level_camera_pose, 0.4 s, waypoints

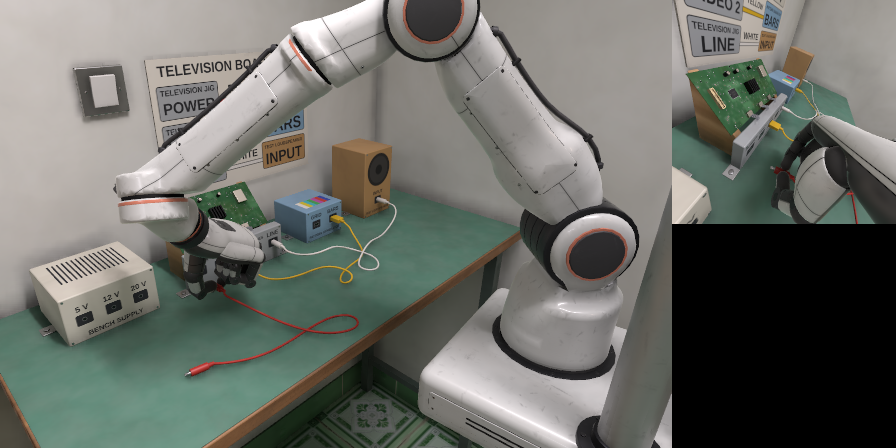R -218 470 745, -18 97 17, 66 0 75, 0, tips 25 53 154, 26 79 157, 9 64 91, -14 60 81, -31 59 74. Base. Camera 508, 0 41 91, 100 0 0
R446617436482597517566500575000t500500500i500500500m500500500r500500500l500500500 B500500500

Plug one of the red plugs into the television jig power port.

R443619443483597519574499567000t500503499i501496498
